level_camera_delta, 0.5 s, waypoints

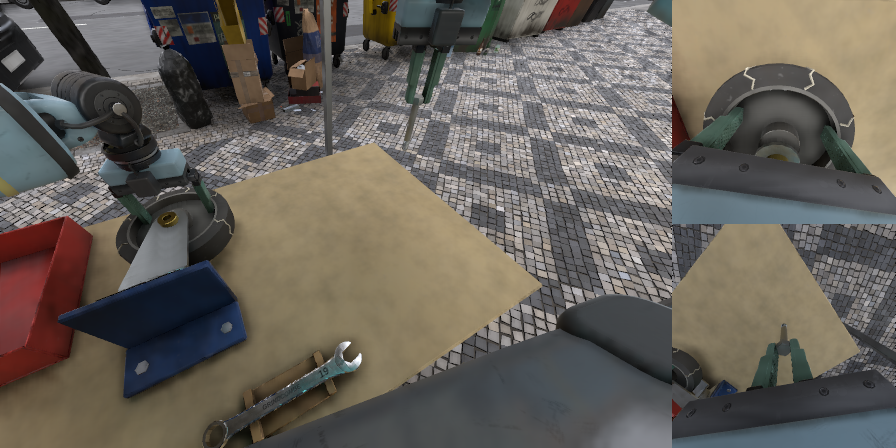R 141 159 430, -1 100 1, 100 1 3, 18. L -319 341 328, 0 100 -1, 96 0 26, 108. Base. Camera 426, 0 76 65, 100 0 0

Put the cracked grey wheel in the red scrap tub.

R500500500500500500482 L502499491501500500502 B500500500
